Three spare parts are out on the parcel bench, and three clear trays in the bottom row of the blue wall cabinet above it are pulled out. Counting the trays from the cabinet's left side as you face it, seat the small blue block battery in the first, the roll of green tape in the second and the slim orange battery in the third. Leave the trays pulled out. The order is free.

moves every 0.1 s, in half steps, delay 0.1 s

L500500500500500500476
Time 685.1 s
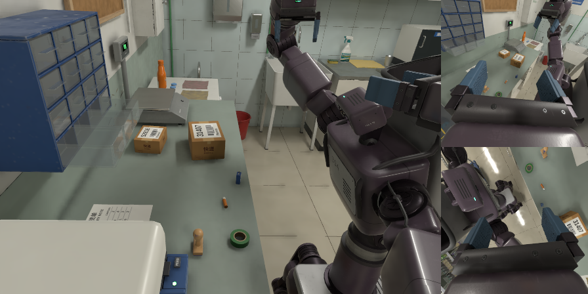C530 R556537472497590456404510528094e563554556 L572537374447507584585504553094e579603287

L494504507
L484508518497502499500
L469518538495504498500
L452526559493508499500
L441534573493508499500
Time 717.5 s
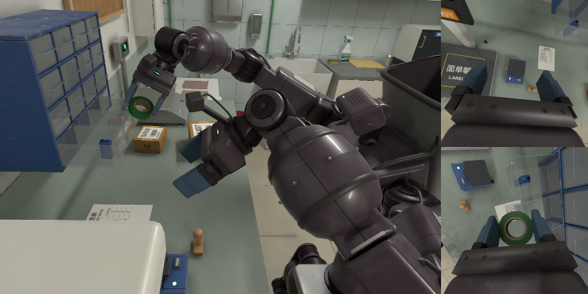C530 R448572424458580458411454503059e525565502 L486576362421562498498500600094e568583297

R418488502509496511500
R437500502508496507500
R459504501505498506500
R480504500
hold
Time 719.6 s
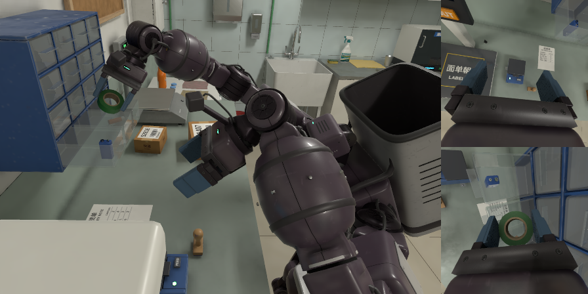C530 R434571424454580461414449497059e513578491 L486576361421562498497500600094e549601299

R500502500e490514498 L498502501e474518505
R498506501e490510498 Le484512503
hold
R497506499
L500500500
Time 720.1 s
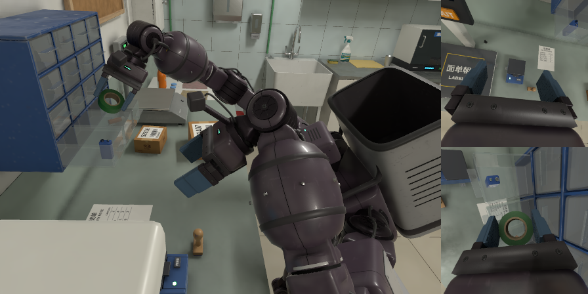C530 R434571424454580461414449497059e511580491 L486576361421562498497500600094e545603300

hold
hold
R485514500499500494500
R477518502500500489500
R474524501501500487500
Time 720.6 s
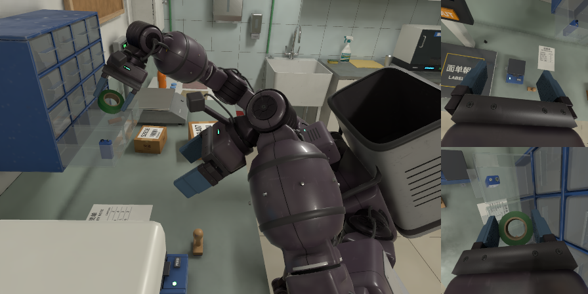C530 R433571424455580461413450497059e511580490 L486576361421562498497500600094e546603300

R472534502502498484500
R474548501501500487500
R478554499501500488500
R482552504500500491500
R487548499500500491500
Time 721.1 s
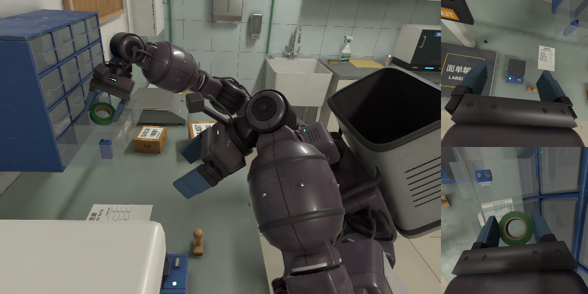C530 R427581424465585461408461497059e509585479 L486576361421562498497500600094e546603300

R488542499501500493500
R490538498
R492526501500500496500
R495516502498500496510
R499508498499500498500
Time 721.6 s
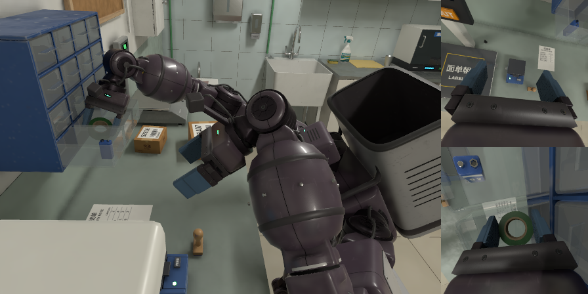C530 R424592425471587461406467496059e507590478 L486576362421562498497500600094e545603300

hold
R498504501
hold
hold
hold
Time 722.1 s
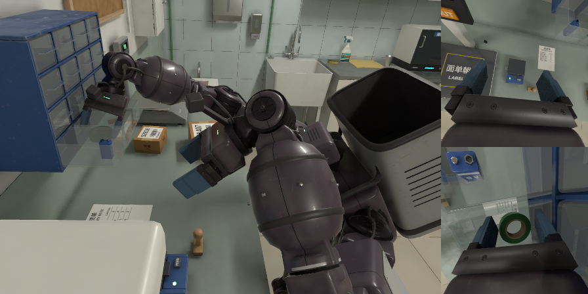C530 R423593424471587461406467497069e506591478 L486577361421562498497500600094e545604300

hold
hold
hold
hold
hold
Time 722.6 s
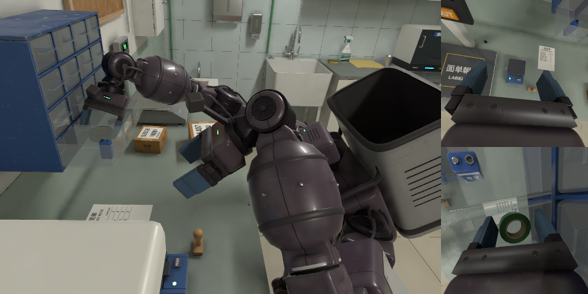C530 R423592424471587461406467497069e506590478 L486576361421562498497500600094e546603300

hold
R500494500
R504484500501500502500
R511468500501500506500
R516458502500500509500
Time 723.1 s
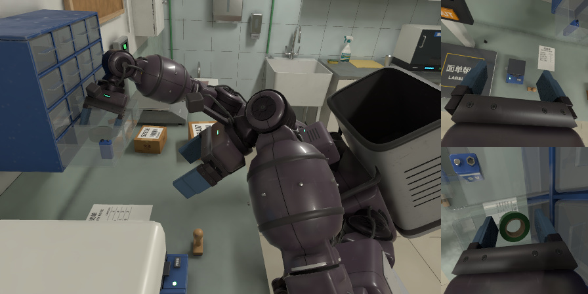C530 R424591424470587461406467496069e507589477 L486576361421562498497500600094e545603300

R516450502500500509500
R518448501500500509500
R523448498500500509500
R534450502500500509500
R553458505
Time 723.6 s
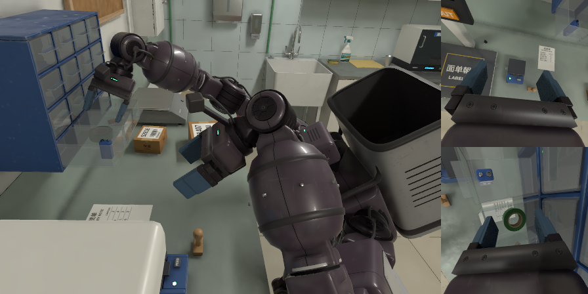C530 R430577424463584461409458497069e510582483 L486576361421562498497500600094e546603300

R571466503499500503525
R587474503
R598478504
R601482505500500500500
R596482505
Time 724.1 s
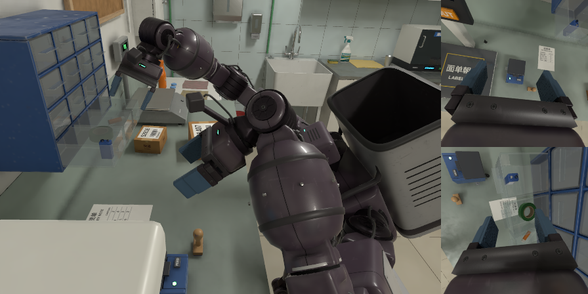C530 R448570425461583461410456497076e513578500 L486576361421562498497500600094e546603300

R575486501
R551492501e515486524
R526498499
hold
hold
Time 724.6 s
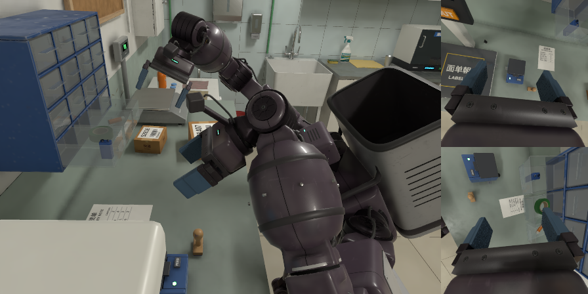C530 R464567426460583461410456497094e517575510 L486576361421562498497500600094e545604300

hold
hold
hold
hold
hold
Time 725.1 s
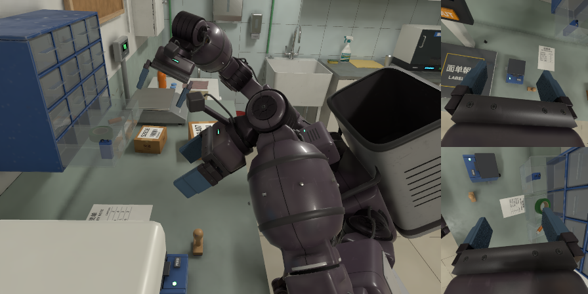C530 R465567426461583461410456497094e517575509 L486576361421562498497500600094e545604300

hold
hold
hold
hold
hold
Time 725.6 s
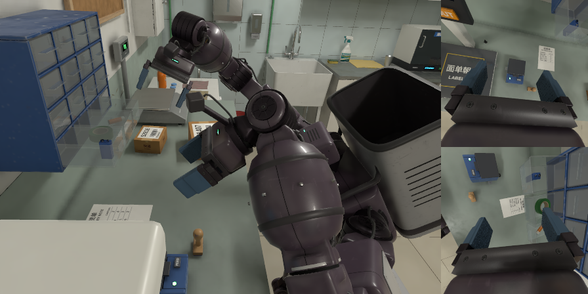C530 R465567426461583461410456497094e517575509 L486576361421562498497500600094e545604300

done
